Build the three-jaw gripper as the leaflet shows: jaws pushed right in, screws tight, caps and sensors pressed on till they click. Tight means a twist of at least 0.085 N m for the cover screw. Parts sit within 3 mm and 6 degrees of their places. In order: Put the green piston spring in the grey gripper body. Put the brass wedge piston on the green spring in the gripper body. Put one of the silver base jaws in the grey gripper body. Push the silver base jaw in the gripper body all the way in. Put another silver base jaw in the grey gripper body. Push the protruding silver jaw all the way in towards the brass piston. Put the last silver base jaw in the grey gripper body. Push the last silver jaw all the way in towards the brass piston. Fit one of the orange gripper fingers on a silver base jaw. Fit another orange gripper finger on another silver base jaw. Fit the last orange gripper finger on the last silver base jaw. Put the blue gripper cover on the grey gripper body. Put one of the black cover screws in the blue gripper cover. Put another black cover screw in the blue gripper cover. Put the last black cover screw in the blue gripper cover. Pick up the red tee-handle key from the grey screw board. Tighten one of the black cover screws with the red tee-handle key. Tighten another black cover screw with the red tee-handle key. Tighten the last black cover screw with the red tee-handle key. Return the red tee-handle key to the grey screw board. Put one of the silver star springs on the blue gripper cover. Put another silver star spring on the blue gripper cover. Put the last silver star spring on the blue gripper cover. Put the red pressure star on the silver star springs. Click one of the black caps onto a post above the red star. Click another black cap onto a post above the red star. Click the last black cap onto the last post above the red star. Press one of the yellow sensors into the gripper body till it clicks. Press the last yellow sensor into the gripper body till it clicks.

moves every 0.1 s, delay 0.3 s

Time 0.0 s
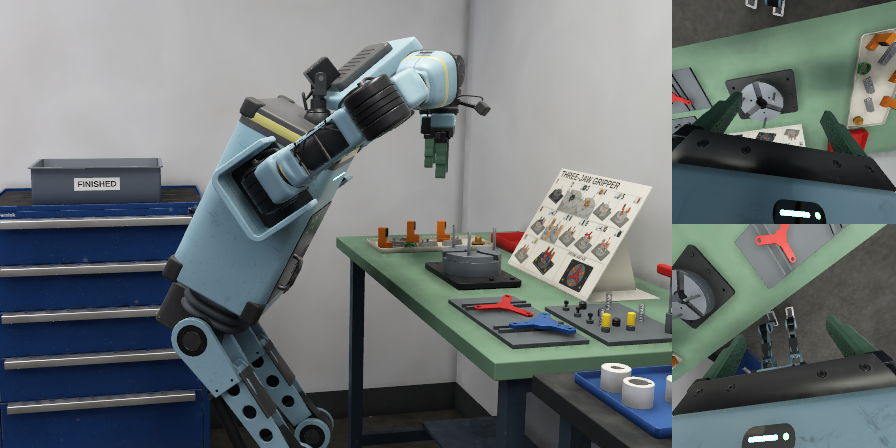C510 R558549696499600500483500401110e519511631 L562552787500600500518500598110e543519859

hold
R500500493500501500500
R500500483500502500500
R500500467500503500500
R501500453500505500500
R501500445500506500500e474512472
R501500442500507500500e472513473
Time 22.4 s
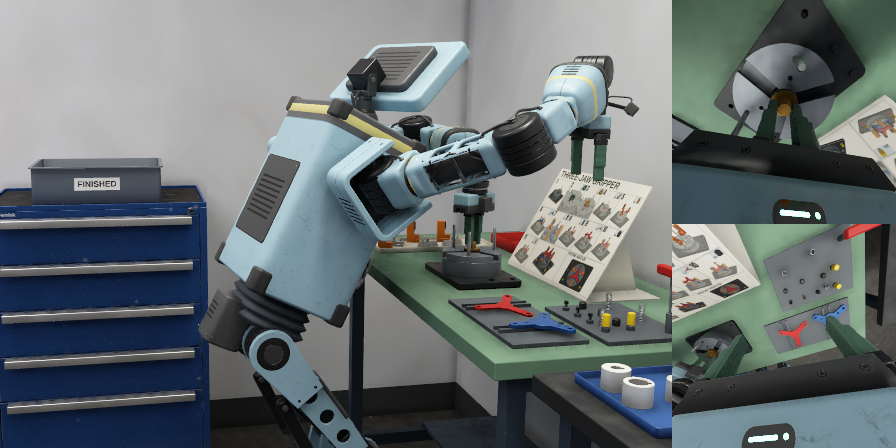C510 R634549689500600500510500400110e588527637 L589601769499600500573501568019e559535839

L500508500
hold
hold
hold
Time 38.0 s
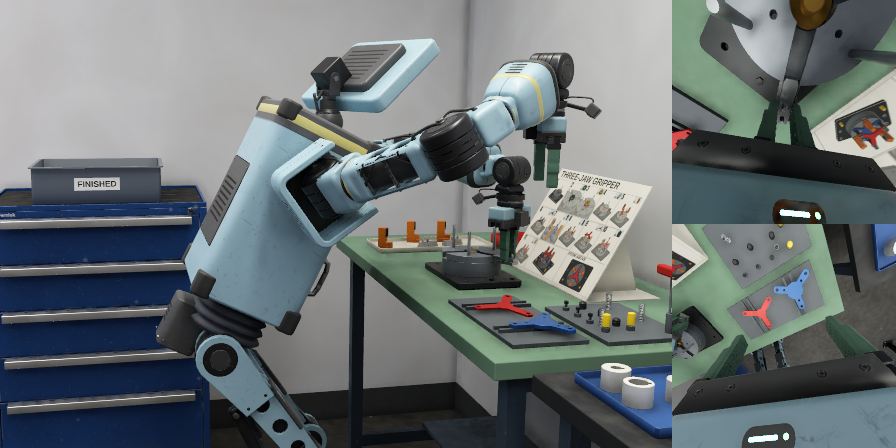C510 R604549658500600500497500400110e552527611 L607606749500600499574500567017e552546803

L495500505
L491500509
L490499510
L492500508
L495500504
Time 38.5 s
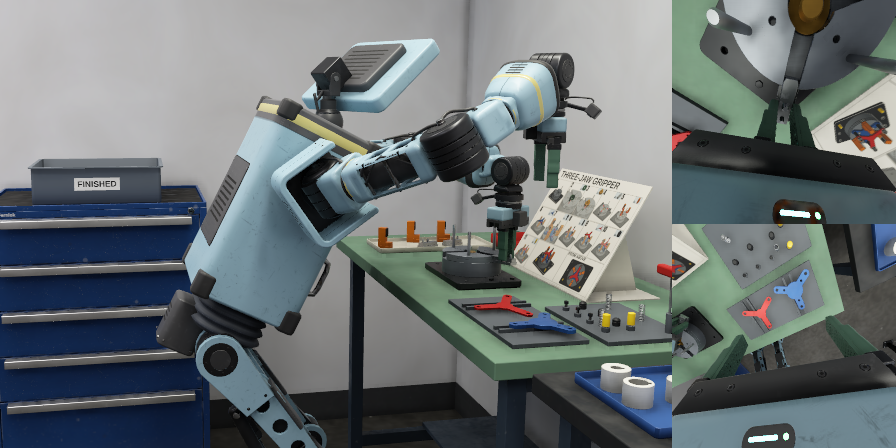C510 R604549658500600500497500400110e552527611 L606606750500600500574500567017e552546804

hold
hold
hold
L499500500500500500511
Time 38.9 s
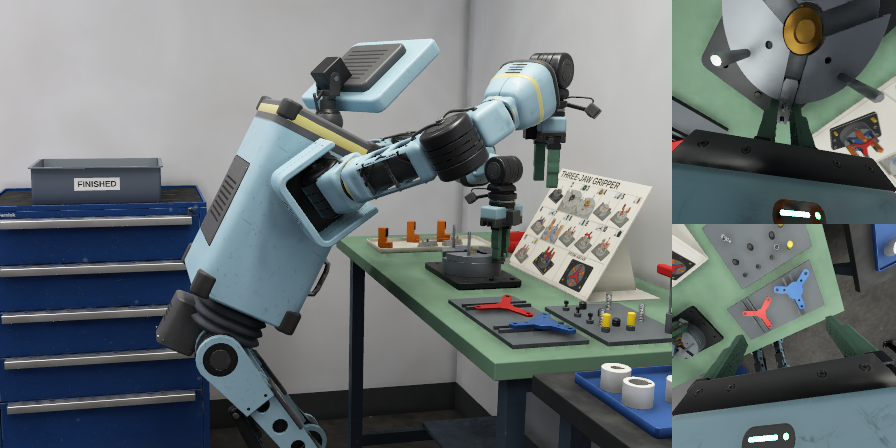C510 R604549658500600500497500400110e552527611 L603606753500600500574500567017e551545810

hold
hold
hold
L505500496
L512500488
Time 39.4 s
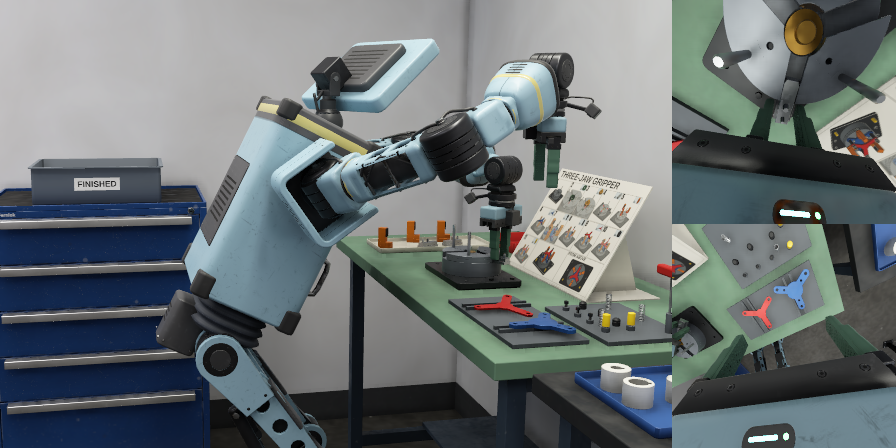C510 R604549658500600500497500400110e552527611 L603606753500600500574500567028e551545810

L515500483
L513500484
L509500490e502499482
hold
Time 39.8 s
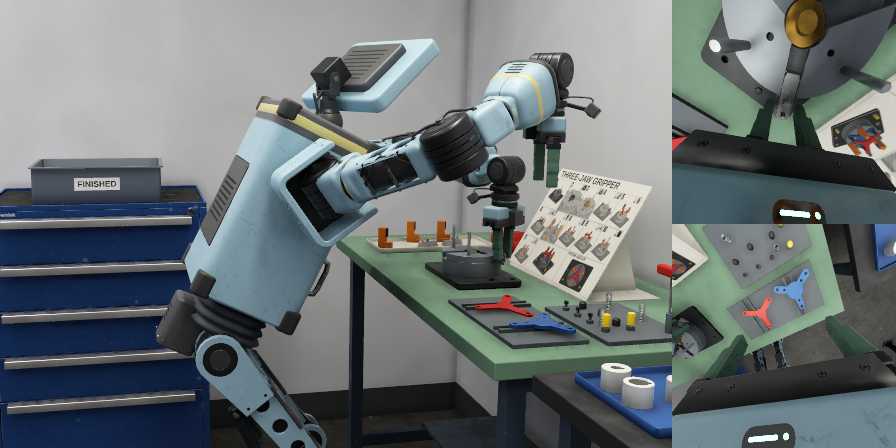C510 R604549658500600500497500400110e552527611 L605606751500600499574501567028e552546806

hold
hold
hold
L500500500500500500471
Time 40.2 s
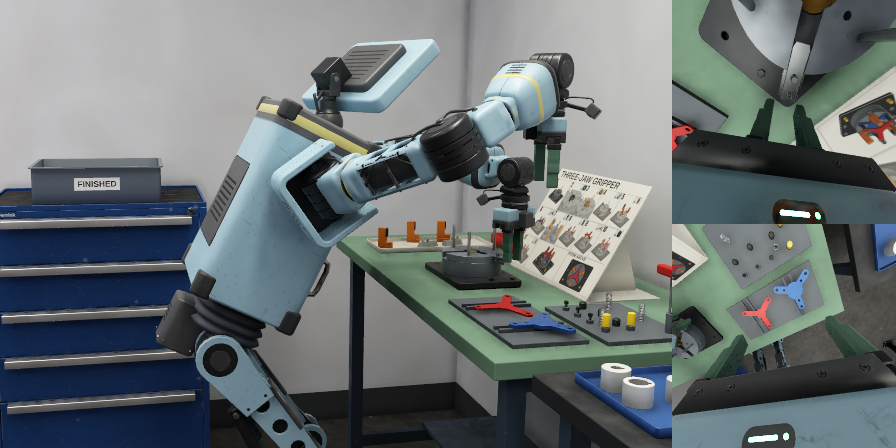C510 R604549658500600500497500400110e552527611 L609606746500600500574500567028e553546798

hold
hold
hold
L500500501
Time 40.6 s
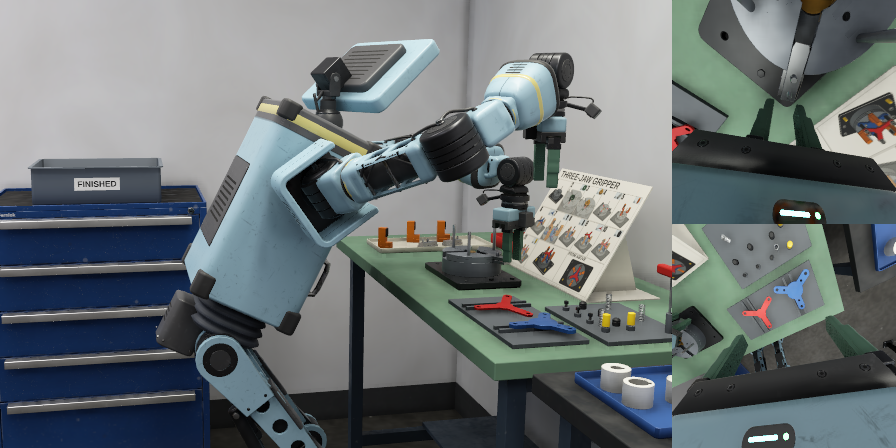C510 R604549658500600500497500400110e552527611 L609606746500600500574500567023e553546798

L495500506
L490500511
L487500514
L487500513
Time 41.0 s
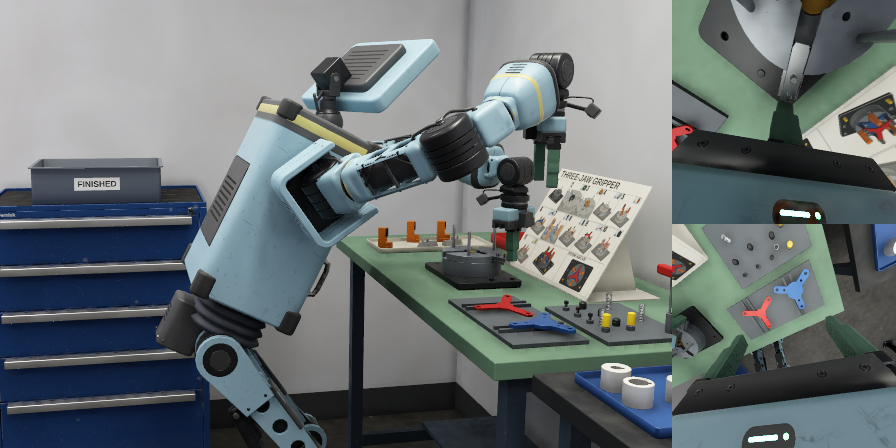C510 R604549658500600500497500400110e552527611 L609606746500600500574500567000e553546799

L490500511
L493500508
L496500504
hold
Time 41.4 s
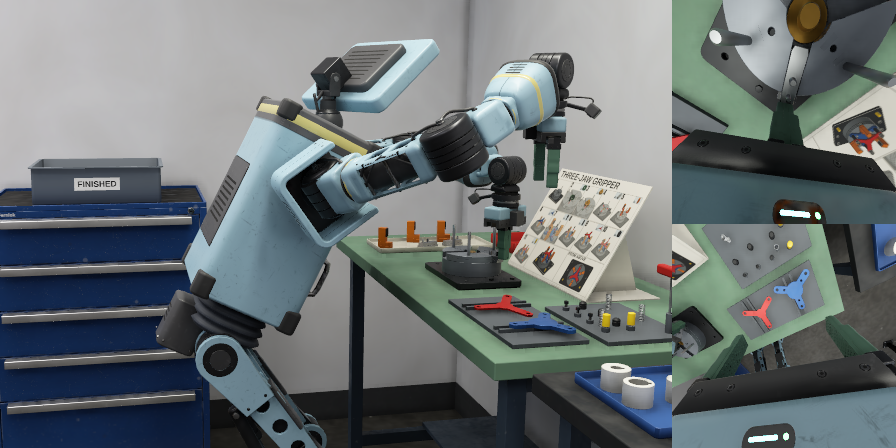C510 R604549658500600500497500400110e552527611 L604606752500600500574500567000e551545809

hold
L500488501
L500475501e498484499
L499459503500499500500
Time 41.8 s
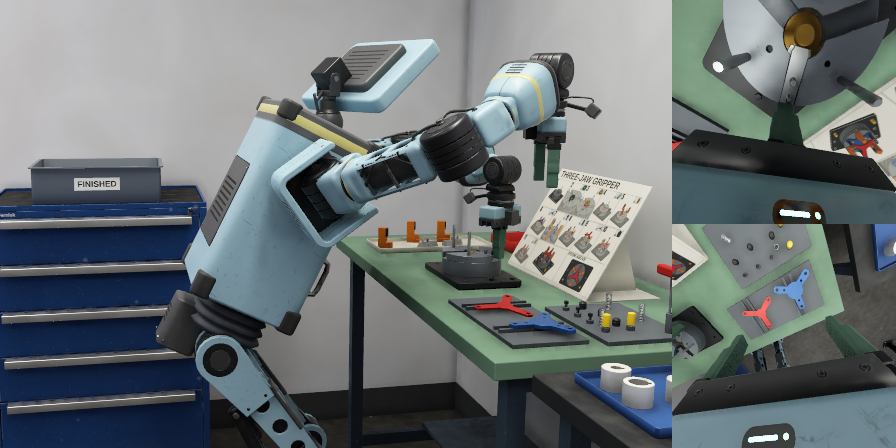C510 R604549658500600500497500400110e552527611 L602606753500600499574500567000e551545811

L499452507500497500500
L498460521500493500500
L498473537500488500532
L496487550500483500500e485489536
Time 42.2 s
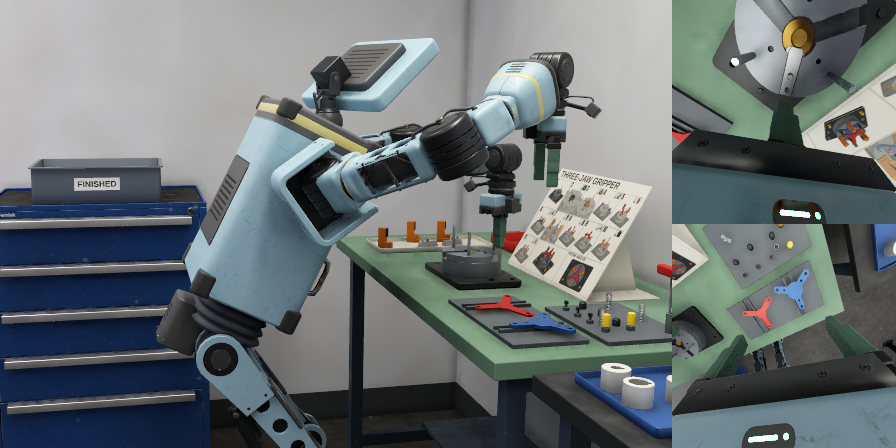C510 R604548658500600500497500400110e551527611 L602596754500600500574500567000e550539811

L495495558500480500500
L495499561500480501500
L495500562500480501500
L495501561500479500500e478500536
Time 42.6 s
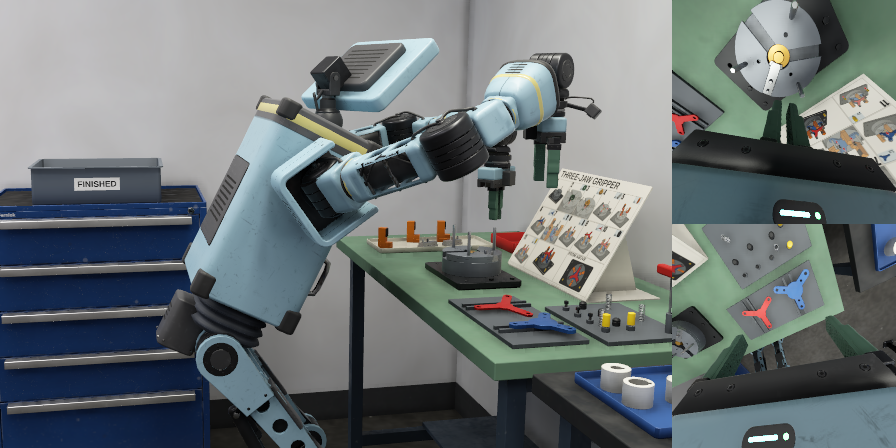C510 R604549658500600500497500400110e552527611 L601584772501600500558500581023e543532827

L496501561501479500500e476497532
L496500561501479500500
L495500562500479500500
L495500562500480500500
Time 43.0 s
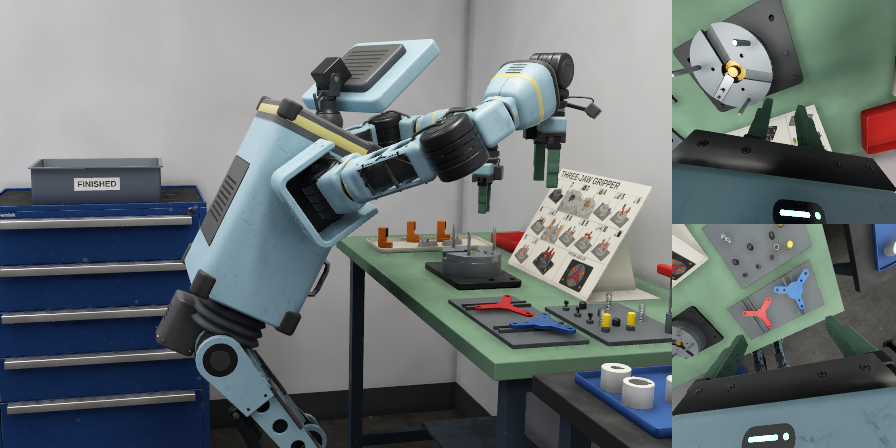C510 R604549658500600500497500400110e552527611 L599584795500600499534501594032e536533840

L495500562500480501500e481502519
L495500561500479501500e482501516
L495499561501479500500e484502514
L495500561501480500500e487502511
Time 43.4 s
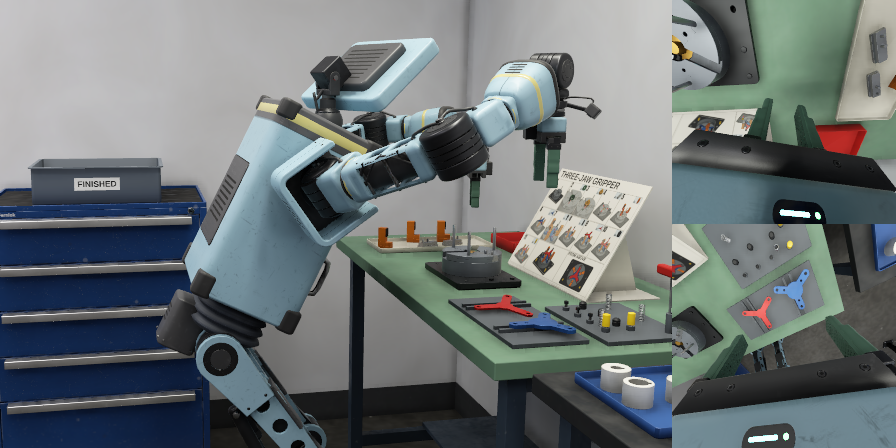C510 R604549658500600500497500400110e551527611 L598584822500600500503500600032e526534852

L495502561500479500500
L496502560500479500500
L496506556501481500500
L497517544501486500500
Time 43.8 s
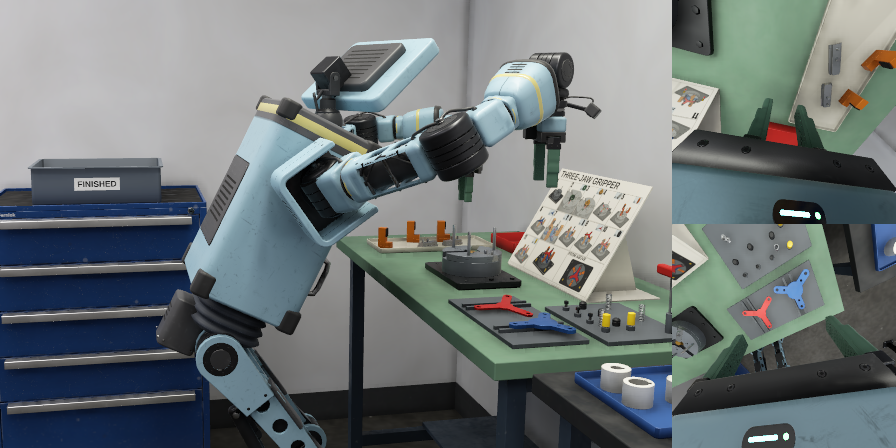C510 R604549658500600500497500400110e551527611 L596584849500600500472500596032e519535858

L498531530501490500500
L499539515e499515503
L500540505500498499500e497514504
L500530500
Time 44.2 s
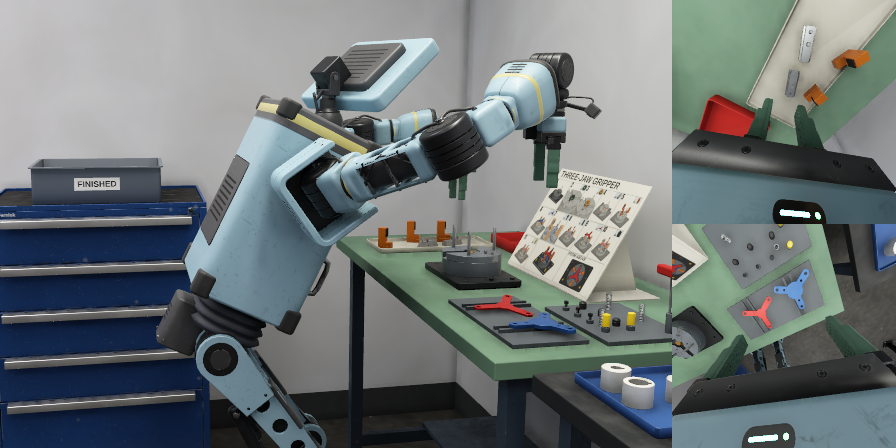C510 R604549658500600500497500400110e551527611 L594587872500600500447500585032e518539859

L500518500
L501508500
L500504500
L500502500
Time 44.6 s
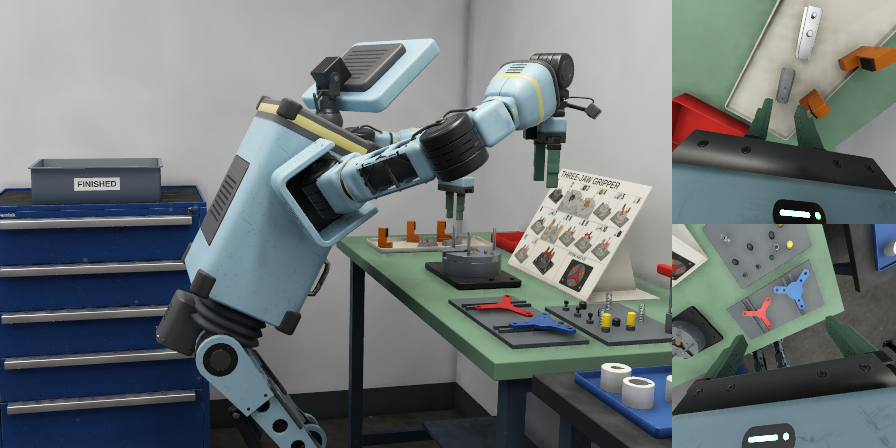C510 R604549658500600500497500400110e552527611 L594603876500600500443500582032e518545861

L500501500
hold
hold
hold
